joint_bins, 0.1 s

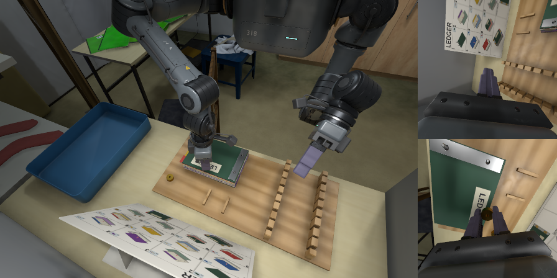R joints 102 16 -120 94 -63 10 -129, 485 -80 99, 0 0 -100, 89 46 0, 25. L joints 11 -6 -6 135 35 -100 57, 506 195 261, 72 -25 -65, -67 0 -74, 0. Torso joints 411. Base. Camera 817 141 704, -55 -33 -77, -43 90 -7

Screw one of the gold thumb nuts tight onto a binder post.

128 118 130 125 128 130 123 3 128 128 128 128 128 128 128 0 128 128 128 128
